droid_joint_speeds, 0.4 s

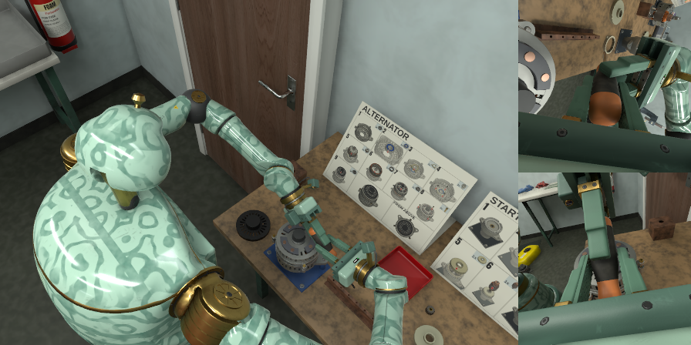R joints 53 59 -78 89 -41 67 -128, 412 -180 208, -3 97 -24, 100 3 2, 33. L joints 84 9 -110 88 -74 17 53, 411 -166 213, 0 -82 -57, -1 -57 82, 29. Torso joints 463. Base. Camera -71 -521 1283, 38 47 -80, 76 -65 -3

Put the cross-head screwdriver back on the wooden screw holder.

[0.01, 0.00, 0.00, 0.00, 0.00, 0.01, 0.00, 0.99, -0.02, 0.00, 0.02, -0.01, 0.01, 0.03, -0.04, 0.49, 0.000, 0.000, 0.000, 0.000]
